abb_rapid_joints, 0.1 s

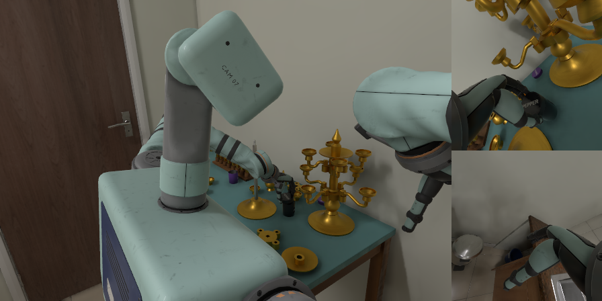R joints -34 139 87 129 145 -125 155, 360 -195 335, 0 -1 -100, 82 -57 1, 81, tips 13 -10 103, 18 89 104, 3 90 105. L joints 91 84 -102 113 49 -52 103, 561 336 78, 15 2 -99, -98 -14 -16, 42, tips 13 -10 104, 18 -65 106, 4 -64 105. Torso joints 203. Base. Camera -60 -327 580, 47 81 -33, 85 -52 -6
T_ROB_R: MoveAbsJ [-34.3,138.7,87.4,129.3,145.3,-125.0,155.3], vmax, fine, tool0;
T_ROB_R: g_MoveTo 80.6;
T_ROB_R: Set_thumb [12.6,-10.3,103.3];
T_ROB_R: Set_index [17.8,89.0,104.3];
T_ROB_R: Set_middle [3.4,89.6,105.3];
T_ROB_L: MoveAbsJ [91.1,84.1,-101.9,112.5,49.0,-51.8,103.4], vmax, fine, tool0;
T_ROB_L: g_MoveTo 41.8;
T_ROB_L: Set_thumb [13.0,-10.4,104.5];
T_ROB_L: Set_index [17.8,-65.2,105.6];
T_ROB_L: Set_middle [3.6,-64.4,105.2];
Set_torso [203.1];
Set_base [0.0,0.0,0.0];

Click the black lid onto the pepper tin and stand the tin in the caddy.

T_ROB_L: MoveAbsJ [90.5,82.9,-102.0,110.9,48.7,-51.3,103.1], vmax, fine, tool0;
T_ROB_L: g_MoveTo 26.9;
T_ROB_L: Set_thumb [14.7,-34.1,99.7];
T_ROB_L: Set_index [17.0,-49.6,102.7];
T_ROB_L: Set_middle [4.1,-55.9,103.2];
Set_base [0.0,-0.2,0.0];
